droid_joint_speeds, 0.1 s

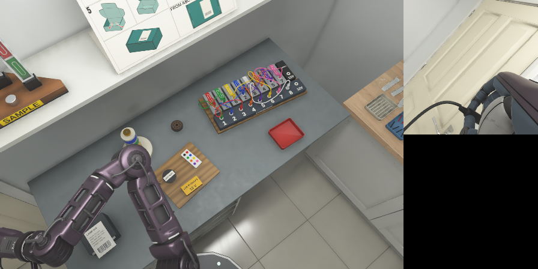R joints 144 64 -112 124 59 -75 72, 499 -243 481, 52 -10 -85, 83 -15 53, 0, tips 13 30 89, 16 47 92, 6 38 53, -9 36 47, -18 35 43. Torso joints 794. Base. Camera -6 -147 1261, -2 -42 -91, -100 9 -2

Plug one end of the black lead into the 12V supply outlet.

[0.01, -0.22, 0.26, -0.03, -0.18, 0.47, 0.04, 1.00, 0.000, 0.000, 0.000, 0.000, 0.000, 0.000, 0.000, 0.000, 0.000, 0.000, 0.000, 0.000, 0.000, 0.000, 0.000, 0.007, 0.000, 0.000, 0.00]
